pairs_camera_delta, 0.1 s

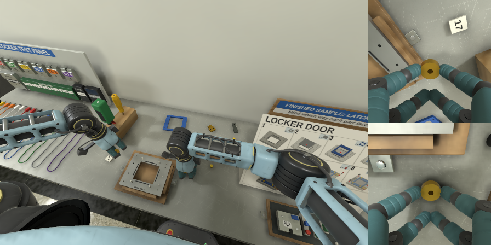R 23 203 603, 17 66 73, 24 -75 62, 21, tips 19 -17 131, 19 20 131, -19 7 131, -19 -5 131. L -263 105 589, 13 53 84, -69 -56 46, 19, tips 19 18 131, 19 -17 131, -19 -6 130, -19 6 130. Base. Camera 615, 0 -63 -77

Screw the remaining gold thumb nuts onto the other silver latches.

R: position x=+0 y=+0 z=+0 grip=-15 thumb thumb_x=+0 thumb_y=+4 thumb_z=-1 index index_x=+0 index_y=-7 index_z=-2 middle middle_x=+0 middle_y=-8 middle_z=-3 ring ring_x=+0 ring_y=+8 ring_z=-4 | L: position x=+0 y=+0 z=+0 grip=-15 thumb thumb_x=+0 thumb_y=-7 thumb_z=-2 index index_x=+0 index_y=+11 index_z=-4 middle middle_x=+0 middle_y=+9 middle_z=-4 ring ring_x=+0 ring_y=-9 ring_z=-4 | base forward=+0 left=+0 turn_left=+0.0
